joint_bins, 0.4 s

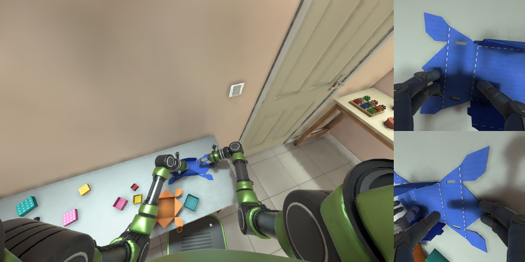R joints 7 1 83 66 -94 82, 459 -107 34, 0 46 -89, -1 -89 -46, 62, tips 0 -39 145, 12 40 147, -12 41 146. L joints -17 -6 98 31 -75 101, 443 70 23, 16 11 -98, 1 -99 -11, 59, tips 0 38 145, 12 -38 147, -12 -38 147. Torso joints 706. Base. Camera 102 -9 903, 59 -6 -81, -11 -99 0

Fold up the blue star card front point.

117 124 149 114 132 147 100 128 128 128 128 128 128 128 127 129 128 128 128 128 128 128 127 128 129 128 128 128 128 128 128 128 128 128 128 128
